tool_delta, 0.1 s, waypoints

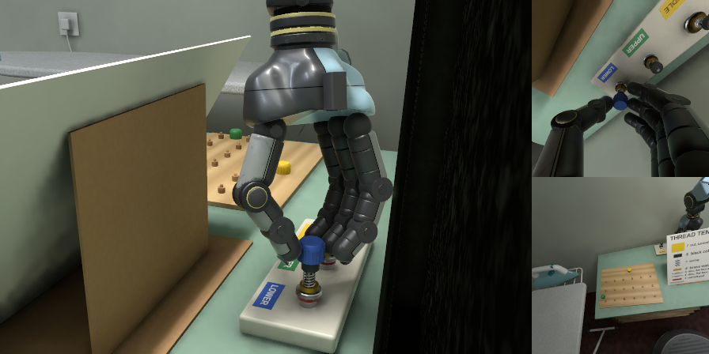R 48 220 448, 7 98 -20, 93 1 36, 23, tips 0 -24 176, 30 19 177, 0 23 179, -30 19 177. Camera 1077, 1 34 94, 100 -2 0

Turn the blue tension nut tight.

R499499500494500471501t500500500i500500500m500501500r500501500
